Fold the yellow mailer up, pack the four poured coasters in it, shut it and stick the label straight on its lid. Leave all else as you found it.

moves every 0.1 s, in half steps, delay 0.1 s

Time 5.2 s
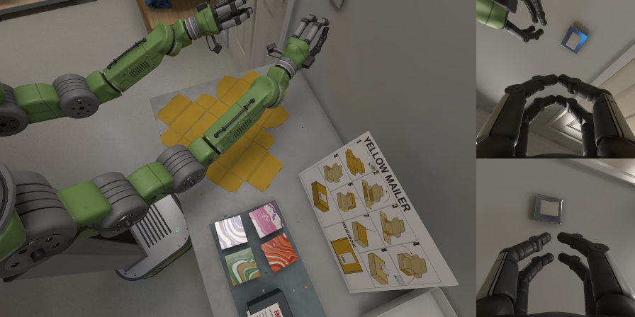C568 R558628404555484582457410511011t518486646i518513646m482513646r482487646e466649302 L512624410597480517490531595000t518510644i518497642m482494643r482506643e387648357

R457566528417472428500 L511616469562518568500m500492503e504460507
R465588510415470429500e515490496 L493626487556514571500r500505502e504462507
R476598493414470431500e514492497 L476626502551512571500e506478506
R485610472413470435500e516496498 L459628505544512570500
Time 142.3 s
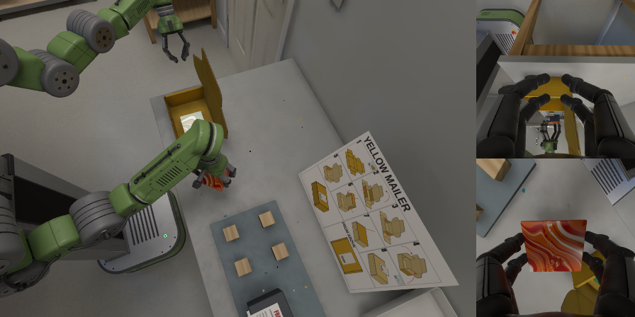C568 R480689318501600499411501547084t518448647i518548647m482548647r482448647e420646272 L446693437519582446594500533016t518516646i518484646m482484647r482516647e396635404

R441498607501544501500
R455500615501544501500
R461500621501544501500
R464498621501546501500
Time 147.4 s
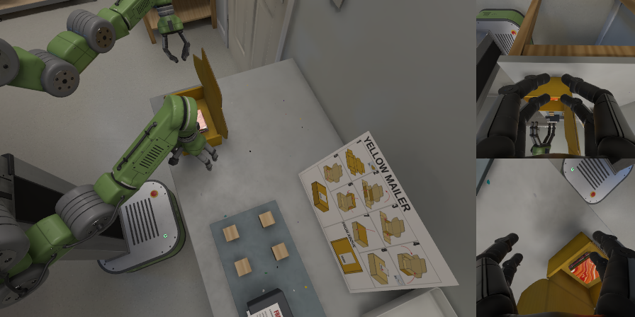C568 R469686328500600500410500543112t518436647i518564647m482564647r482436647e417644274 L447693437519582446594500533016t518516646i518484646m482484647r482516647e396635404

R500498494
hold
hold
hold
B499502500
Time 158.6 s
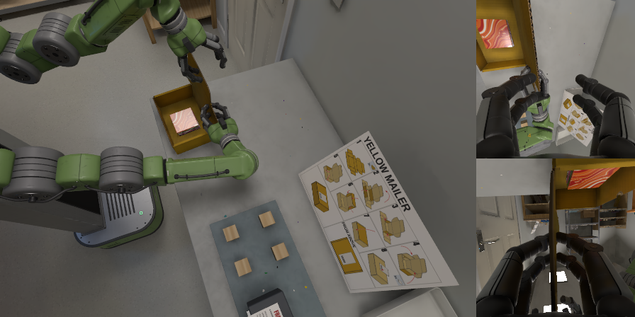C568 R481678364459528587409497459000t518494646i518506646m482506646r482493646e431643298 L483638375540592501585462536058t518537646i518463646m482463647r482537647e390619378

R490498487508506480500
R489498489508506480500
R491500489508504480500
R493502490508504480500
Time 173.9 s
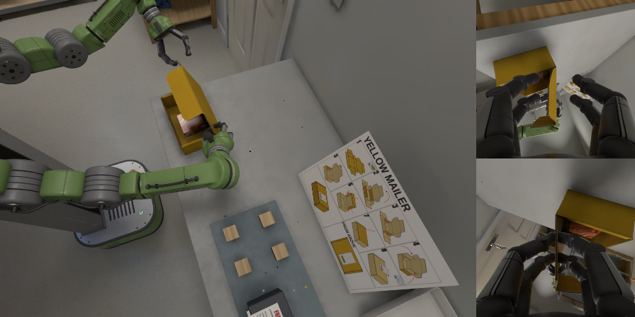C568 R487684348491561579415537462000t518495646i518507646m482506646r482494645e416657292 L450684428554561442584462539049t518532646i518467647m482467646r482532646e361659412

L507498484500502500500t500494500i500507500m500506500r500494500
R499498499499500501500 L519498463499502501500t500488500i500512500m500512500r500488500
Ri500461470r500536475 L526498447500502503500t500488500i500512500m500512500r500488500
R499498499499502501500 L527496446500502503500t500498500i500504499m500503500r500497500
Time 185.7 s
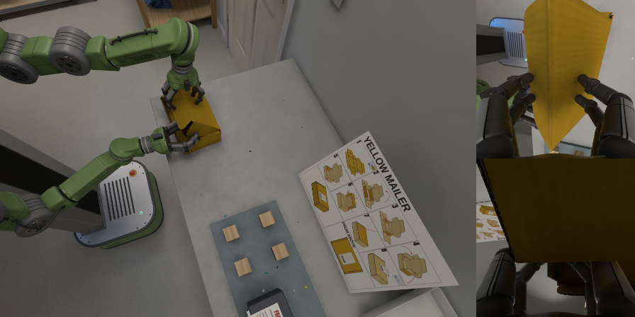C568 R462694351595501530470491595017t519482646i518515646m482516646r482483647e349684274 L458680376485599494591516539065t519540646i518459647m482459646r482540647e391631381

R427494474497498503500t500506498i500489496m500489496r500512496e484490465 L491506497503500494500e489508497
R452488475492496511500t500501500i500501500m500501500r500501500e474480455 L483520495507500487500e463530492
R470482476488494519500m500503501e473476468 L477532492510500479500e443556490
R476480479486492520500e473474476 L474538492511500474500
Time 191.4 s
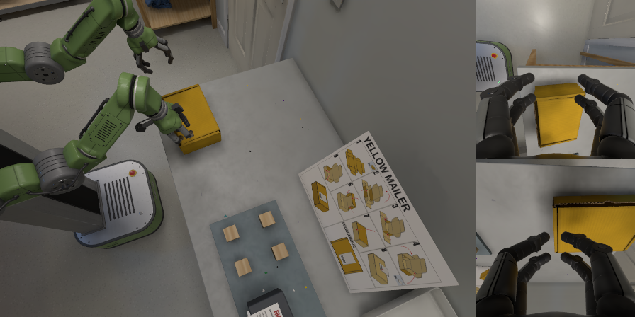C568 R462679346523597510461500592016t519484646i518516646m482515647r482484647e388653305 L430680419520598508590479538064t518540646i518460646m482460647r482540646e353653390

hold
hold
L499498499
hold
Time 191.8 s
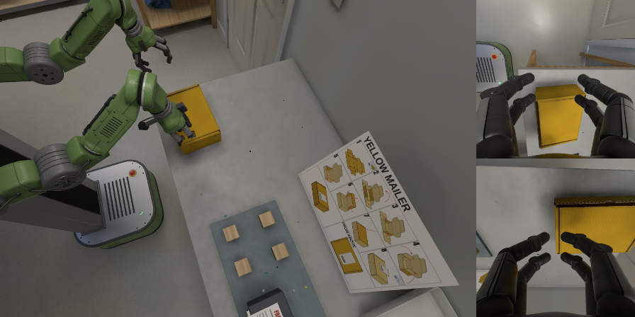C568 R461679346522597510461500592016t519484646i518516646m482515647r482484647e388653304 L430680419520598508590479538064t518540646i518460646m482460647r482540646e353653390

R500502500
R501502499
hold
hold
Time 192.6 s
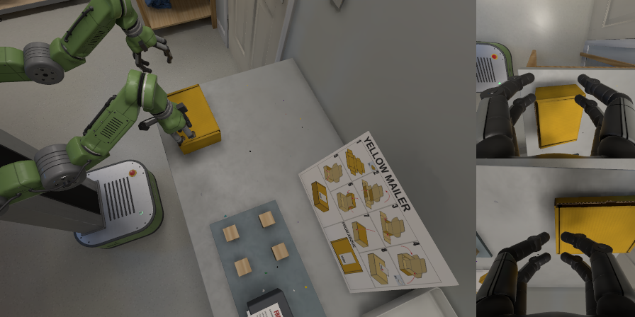C568 R461679346522597509461500592016t519484646i518516646m482515647r482484647e388653304 L430680419519598508590479538064t518540646i518460646m482460647r482540646e353653390

B485475500
B481468501
B482469500
B488480500
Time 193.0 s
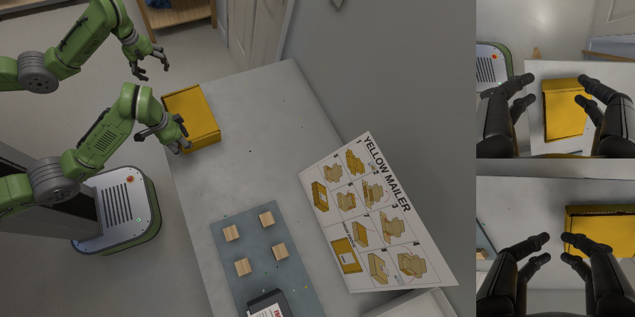C568 R458679331523597510461500592016t519484646i518516646m482515647r482484647e385653291 L427680405520598509590479538064t518540646i518460646m482460647r482540646e350653376

hold
hold
hold
hold
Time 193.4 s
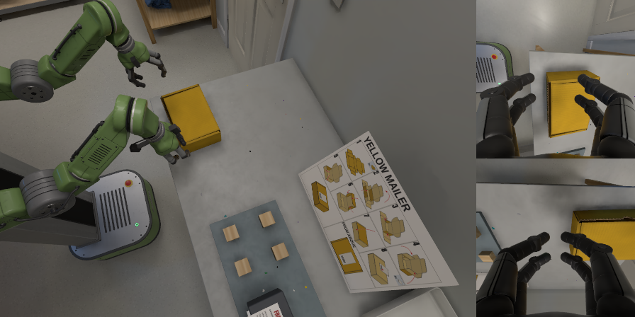C568 R458679332522597509461500592016t519484646i518516646m482515647r482484647e385653289 L427681405519598508590479538064t518540646i518460646m482460647r482540646e350653375

hold
hold
hold
hold
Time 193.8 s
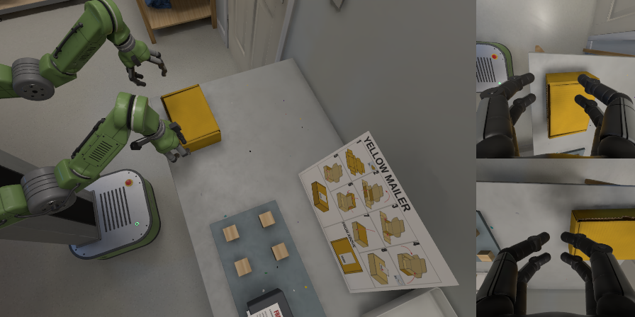C568 R458679330523597510461500592016t519484646i518516646m482515647r482484647e385653289 L426680403520598509590479538064t518540646i518460646m482460647r482540646e350653375

hold
hold
R513498449508516500500t500497500i500503500m500504500r500497500
R529498392518532498500t500491500i500509500m500509500r500491500
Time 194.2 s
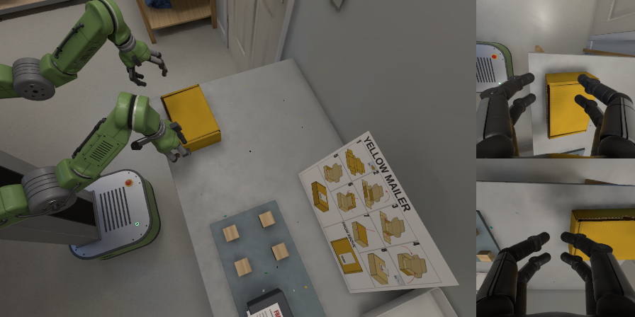C568 R460679327523597510465498594017t519483646i518516646m482516647r482484647e385653287 L427681404519598508590479538064t518540646i518460646m482460647r482540646e350653375

R536500368523538497500m500509500
R538500369523538497500
R538500372521540498500
R538500375520540500500
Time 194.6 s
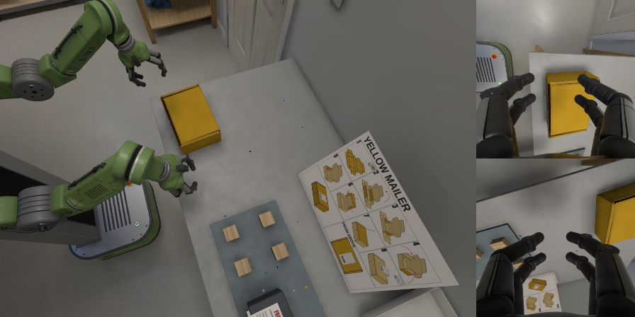C568 R468679300528594520492482598033t519475646i518524646m482525647r482475647e383655276 L427680403519598508590479538064t518540646i518460646m482460647r482540646e350653375

R538500375520540497500
R538500375520540497500e514506463
R536500374520540497500e521504461
R536498374521540498500e523498459
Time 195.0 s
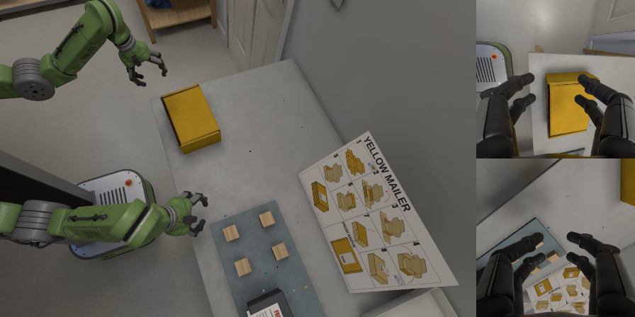C568 R477680273536590525520467592033t519475646i518525646m482525647r482475647e385656268 L427680404519598508590479538064t518540646i518460646m482460647r482540646e350654375

R536498374520540497500e526494456
R538500375520540497500e530494451 Le503498500
R538500375520538497500
R538498375520540497500
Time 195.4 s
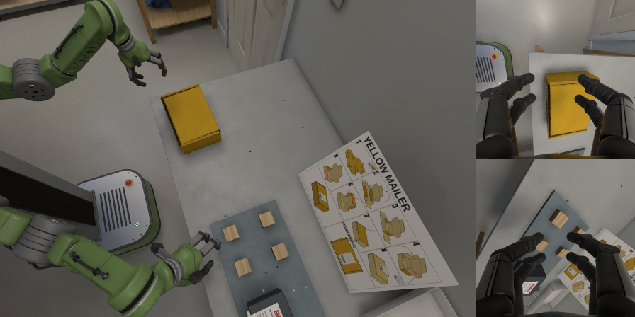C568 R485680246544585528544453576033t519475646i518525646m482525647r482475647e392654257 L427680404519598508590479538064t518540646i518460646m482460647r482540646e350653375

R536498376520540497500
R536500376520540497500
R536500376520540497500
R538498378520540497500
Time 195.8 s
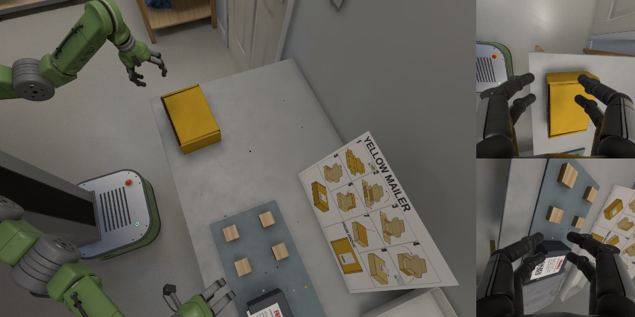C568 R494680219553580527562442552033t519475646i518525646m482525647r482475647e399649244 L427680404519598508590479538064t518540646i518460646m482460647r482540646e350653375

R538498381518540498500
R535498386518538498500
R522496429510526498500
R507496476
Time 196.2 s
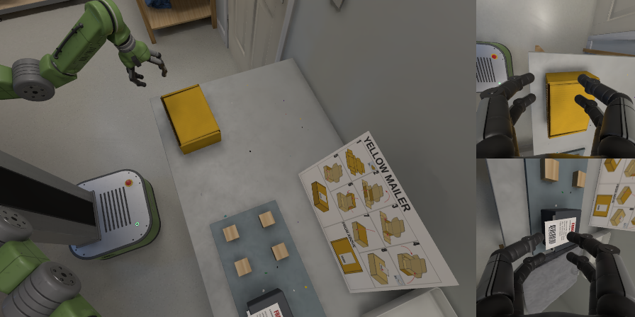C568 R501680197559577524572436528033t519475646i518525646m482525647r482475647e405641231 L427680403519598508590479538064t518540646i518460646m482460647r482540646e350653375

R499498504499502499500
hold
hold
hold
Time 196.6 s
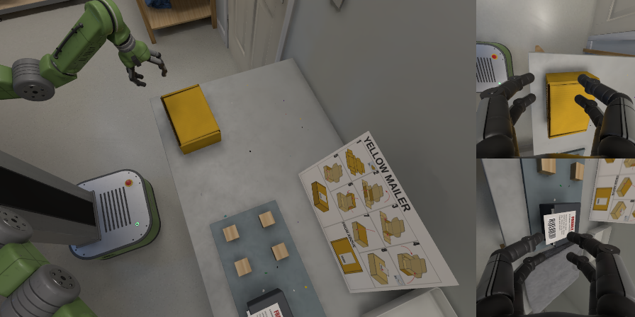C568 R501680197560577523572436528033t519475646i518525646m482525647r482475647e405642232 L427680404519598508590479538064t518540646i518460646m482460647r482540646e350653375

hold
R499496501
R499494501
hold
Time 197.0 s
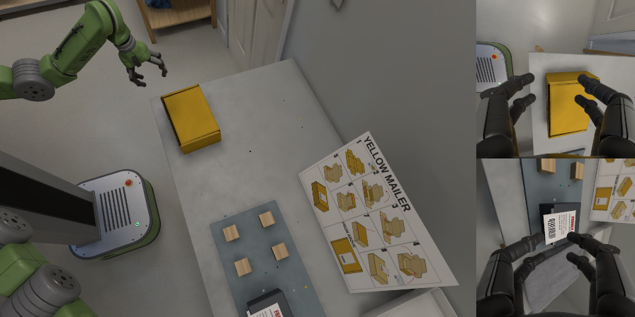C568 R501680197560577523572436528033t519475646i518525646m482525647r482475647e405642232 L427680403519598508590479538064t518540646i518460646m482460647r482540646e350653375

hold
hold
hold
R496514501504500487500
R494532503509500473500
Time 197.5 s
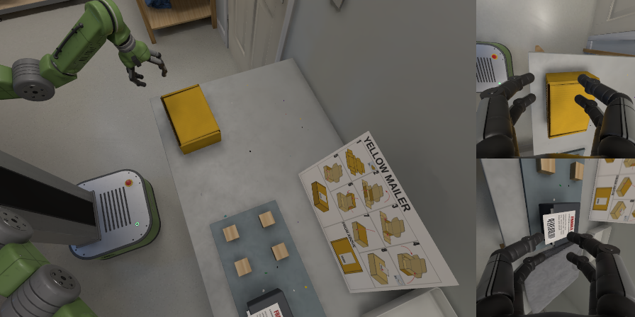C568 R502679197561576523571435528033t519475646i518525646m482525647r482475647e404643232 L427680404519598508590479538064t518540646i518460646m482460647r482540646e350653375

R492542503512500467500
R493538502512500467500
R494538503512500470500
R496538501511500469500
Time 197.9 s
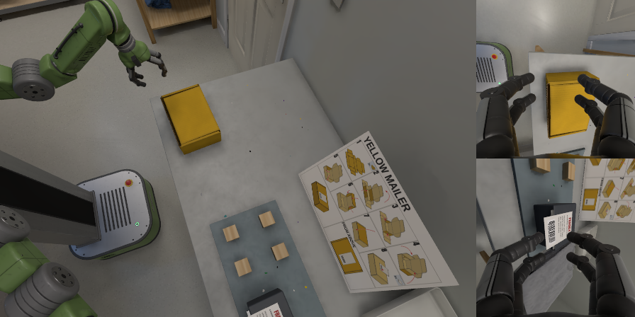C568 R501688197576559529555419521033t519475646i518525646m482525647r482475647e397653233 L427680404519598508590479538064t518540646i518460646m482460647r482540646e350653375

R494540503512500467500
R497538503512500470500
R509526506508500480500
R519512510501500490500
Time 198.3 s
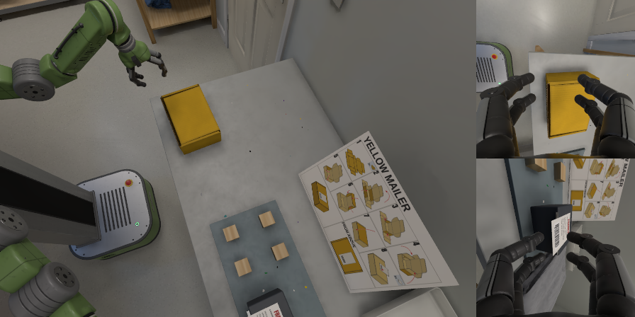C568 R501696198586539534536408514033t519475646i518525646m482525647r482475647e395659232 L427680404519598508590479538064t518540646i518460646m482460647r482540646e350653375

R524506512500500494500
R526508514
R527506512501502499500
R526506511501502499500
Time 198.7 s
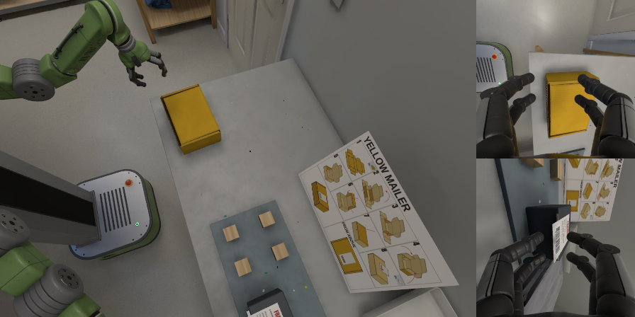C568 R507698200587535534533406513033t519475646i518525646m482525647r482475647e399657231 L427680404519598508590479538064t518540646i518460646m482460647r482540646e350653375

R514502508500500497500
hold
hold
hold
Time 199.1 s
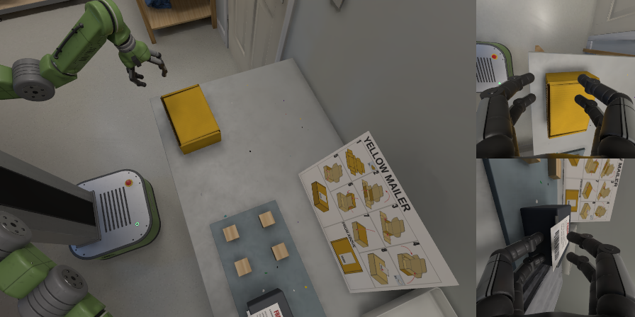C568 R510699201588534534532406513033t519475646i518525646m482525647r482475647e401657231 L427680404519598508590479538064t518540646i518460646m482460647r482540646e350653375

R499498501
R499498501t500504500i500496500m500495500r500505500
hold
Rt500504500i500496500m500495500r500505500
Rt500504500i500496500m500495500r500505500
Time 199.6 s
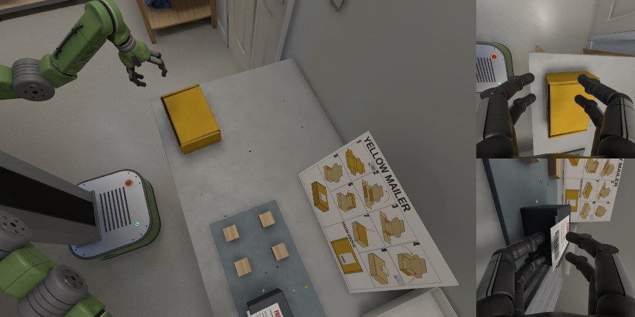C568 R510699201588534534532406513027t519479646i518522646m482521647r482479647e401657231 L427680404519598508590479538064t518540646i518460646m482460647r482540646e350653375

Rt500504500i500496500m500495500r500505500
Rt500504500i500496500m500495500r500505500
Rt500504500i500496500m500495500r500505500
Rt500504500i500496500m500495500r500505500
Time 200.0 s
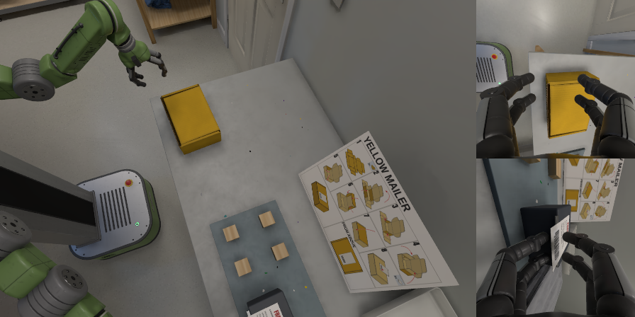C568 R510699201588534534532406513017t519484646i518517646m482516647r482485647e401657231 L427680404519598508590479538064t518540646i518460646m482460647r482540646e350653375

Rt500504500i500496500m500495500r500505500
Rt500504500i500496500m500495500r500505500
Rt500504500i500496500m500495500r500505500
Rt500504500i500496500m500494500r500505500
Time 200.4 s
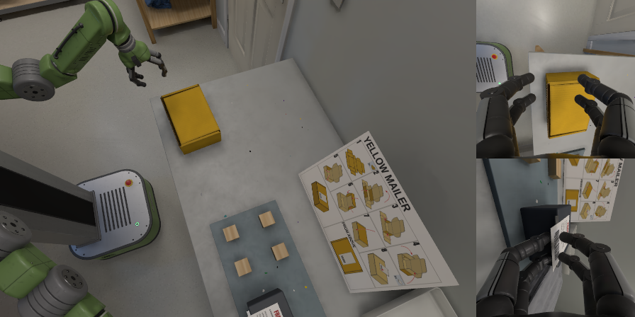C568 R510699201588534534532406513008t519489646i518512646m482510647r482490647e401657231 L427680404519598508590479538064t518540646i518460646m482460647r482540646e350653375

Rt500504500i500496500m500495500r500505500
Rt500504500i500495500m500499499
Rt500504500i500495500m500499499
Rt500500499i500499499m500495498r500504498
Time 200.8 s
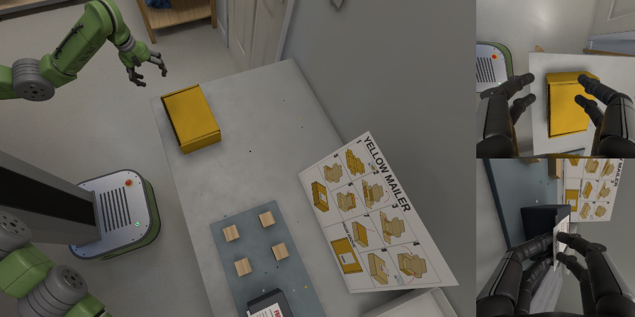C568 R510699201588534534532406513000t519493647i518509647m482508648r482493648e401657231 L427680404519598508590479538064t518540646i518460646m482460647r482540646e350653375

Rt500510494i500484491m500479490r500519490
Rt500521488i500470481m500466479r500532479
R497494503t500528482i500462472m500458469r500541469
R496486501t500526483i500463473
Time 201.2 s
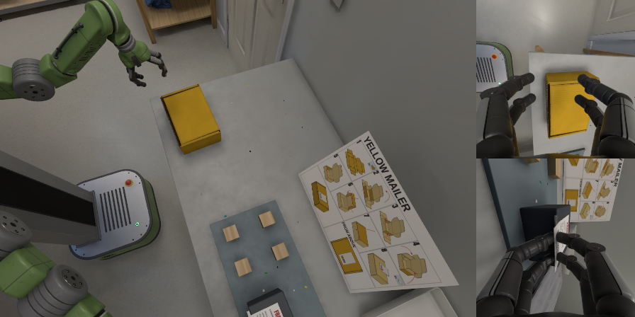C568 R510698201588534534532406513000t519495645i518507645m482507647r482495647e401657231 L427680404519598508590479538064t518540646i518460646m482460647r482540646e350653375

R496478501r500539470
R496472501i500464474m500460470
R490466499
R483456495500500503500
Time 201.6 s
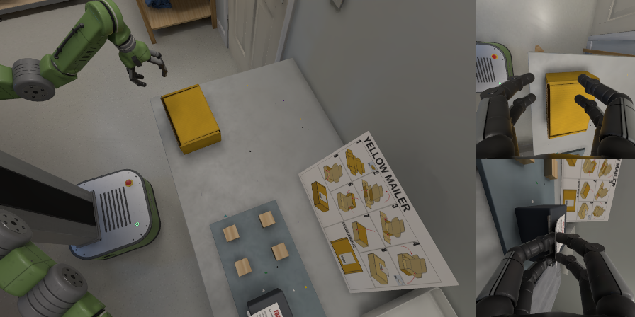C568 R510694202588534534532406513000t519496645i518506645m482505646r482496646e399657232 L427680404519598508590479538064t518540646i518460646m482460647r482540646e350653375

R479452493497500506500
R479450493497500506500
R477450495497500506500
R476448493497498506500
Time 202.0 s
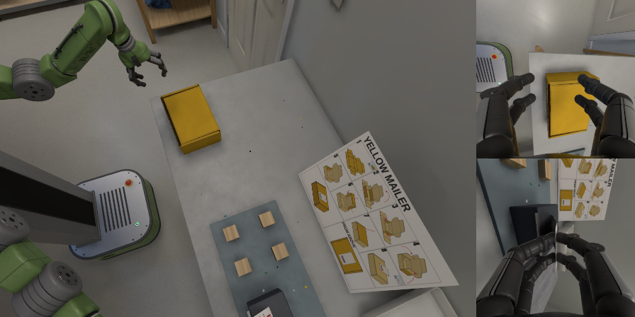C568 R506685200586538533536408514000t519496645i518506645m482505646r482496646e396656233 L427680404519598508590479538064t518540646i518460646m482460647r482540646e350653375

R480460495499498504500
R489478497
hold
hold
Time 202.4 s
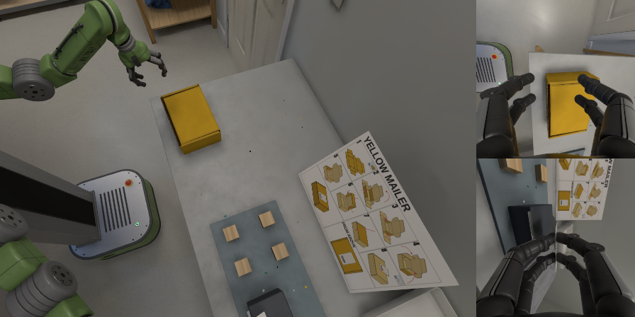C568 R503679199585541533538409515000t519496645i518506645m482505646r482496646e396655233 L427680404519598508590479538064t518540646i518460646m482460647r482540646e350653375

hold
R499498552 L504500504499500501500t500494500i500506500m500506500r500494500
R500496606 L513500507t500489500i500511500m500511500r500489500
R498496632 L516500510497500503500t500488500i500512500m500512500r500488500
